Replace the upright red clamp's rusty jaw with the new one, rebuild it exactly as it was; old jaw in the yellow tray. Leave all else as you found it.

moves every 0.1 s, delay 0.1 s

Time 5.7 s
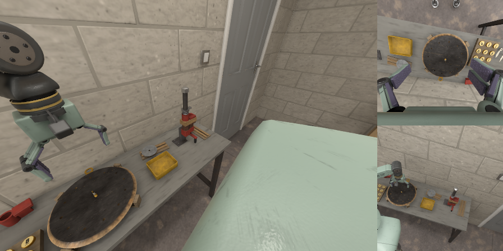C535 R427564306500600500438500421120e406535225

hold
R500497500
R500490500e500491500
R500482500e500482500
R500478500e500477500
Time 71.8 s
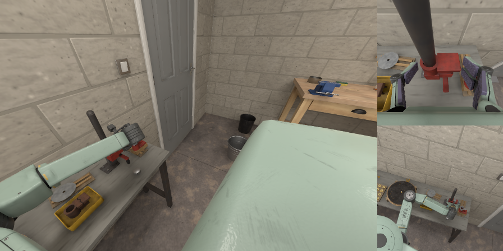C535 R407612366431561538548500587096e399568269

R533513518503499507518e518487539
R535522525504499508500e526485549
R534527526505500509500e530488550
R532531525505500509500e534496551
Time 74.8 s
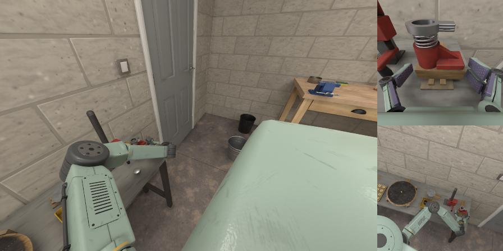C535 R423642393417534544547500588114e426571308

hold
hold
hold
hold
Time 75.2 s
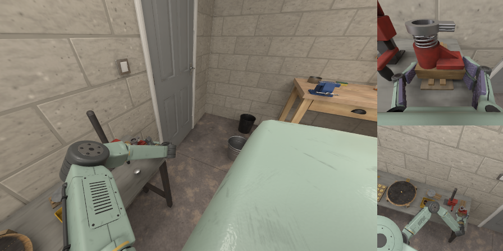C535 R423642393417534544547500588091e426571308

hold
hold
hold
hold
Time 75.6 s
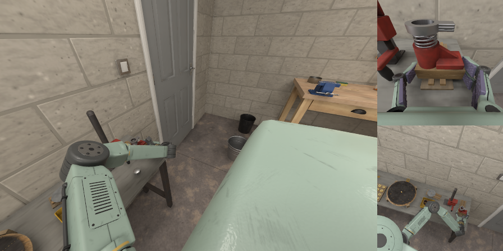C535 R423642393417534544547500588091e426571308

R500497500
R500491499
R499477498
R498461497e497471491
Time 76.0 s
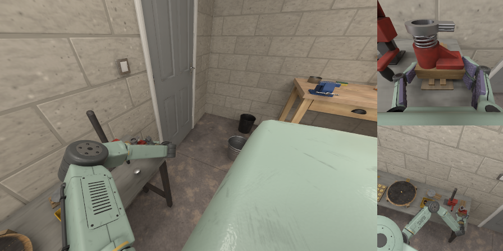C535 R423639392417534544547500588091e426568307

R498450496
R498445495
R496444494
R496446494
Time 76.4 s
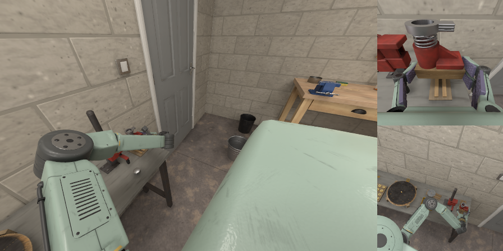C535 R422618390417535544547500588091e423553301

R494445493e490477478
R493445491e488482476
R491447490e486489476
R490446490e485494477
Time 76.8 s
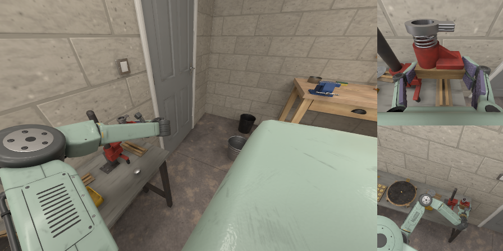C535 R419596387417535545547500588091e419545291

R490447489e486495478
R490448490e489495480
R490447490e492494482
R490446490e495490483
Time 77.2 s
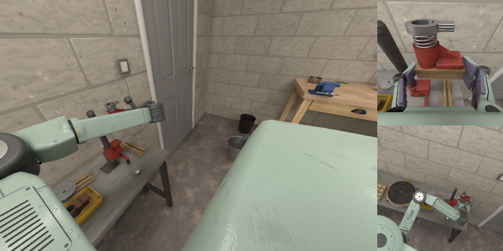C535 R415574383417535544547500588091e413543282

R489448488e494495484
R488451485e494495483
R483463480
R478476475500499501500
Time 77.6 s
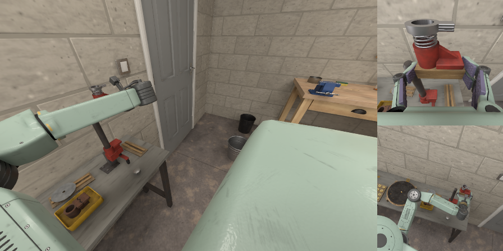C535 R409555377417535544547500588091e410541274

R479489474
R484498480
R491501489
hold
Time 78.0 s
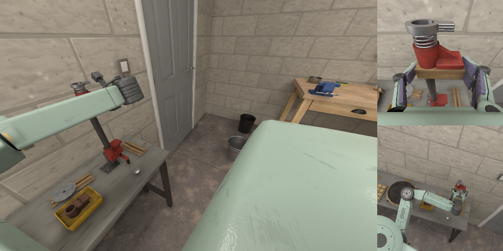C535 R402553369417534544547500588091e407540265

R500500499
hold
hold
hold
R501502499
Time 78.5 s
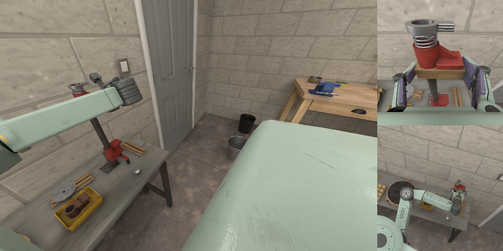C535 R402554368417534544547500589091e407540264

R501507499500501500500
R501511499
R500512500
R500513500
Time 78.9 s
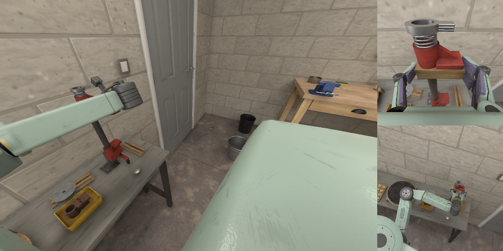C535 R402558368417535544547500588091e406542264

R501515500
R501518499
R500520499
R500521500
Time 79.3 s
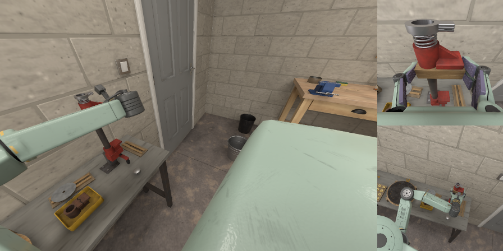C535 R402566368417535544547500588091e404545265

R501521500
R501521500
R500521499
R500521499
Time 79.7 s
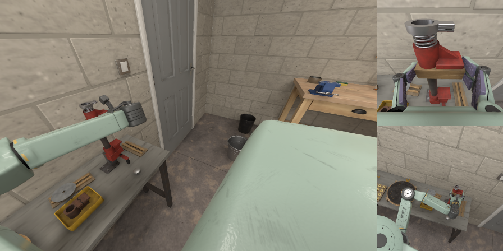C535 R402575368417535544547500588091e403549266

R501522499
R501525500
R500530500
R500537500
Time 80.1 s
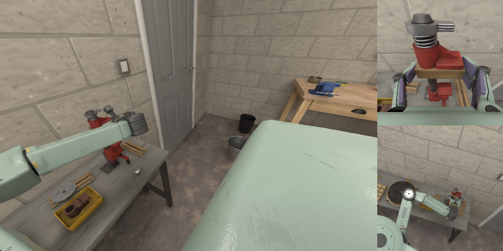C535 R402586368417535544547500588091e402555267

R501540499e497515505
R501537499e500507506
R501529500e503498507
R501523500e503499507
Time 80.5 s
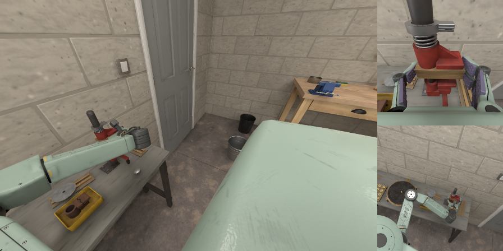C535 R402602368417534544547500588091e401559270

R500518499e501503504
R500512499
R500508499
R501503500
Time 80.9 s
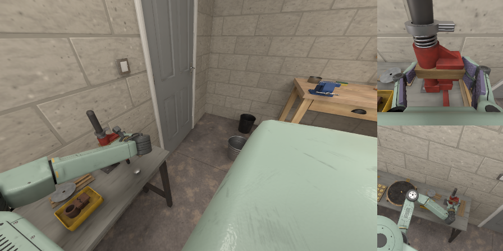C535 R402607368417535544547500588091e402560271

hold
hold
R500499500500500500500
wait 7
R500500500500500500515
hold
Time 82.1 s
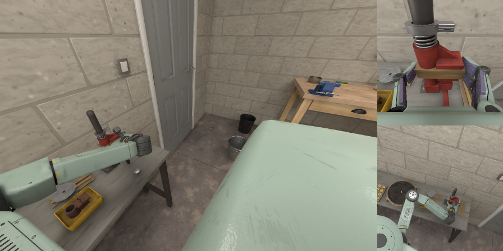C535 R402607368417534544547500588091e402560271

hold
hold
hold
hold
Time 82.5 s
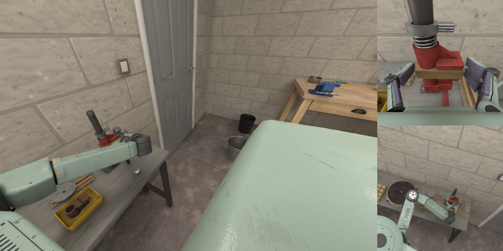C535 R402607368417534544547500588106e402560271

R502500499
R509501495
R519502491499500500500e505489506
R530503485498500498500e508483509
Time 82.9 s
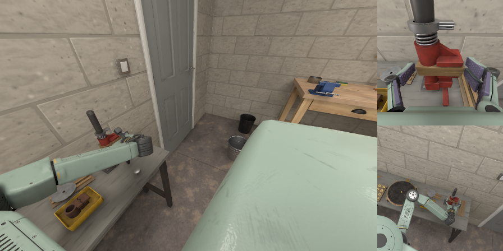C535 R406608366417534544547500588106e402559272

R535504482498499495500e507489509
R527508486496497489500
R515512492493496484460
R508513495492495482500
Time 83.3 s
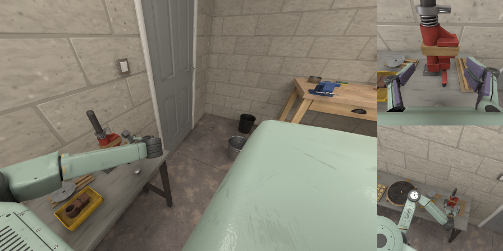C535 R417611361422548540545499589105e403558274

R507514495492496482500
R507514496492496482500
R507513497492496482500
R507513496493496482500
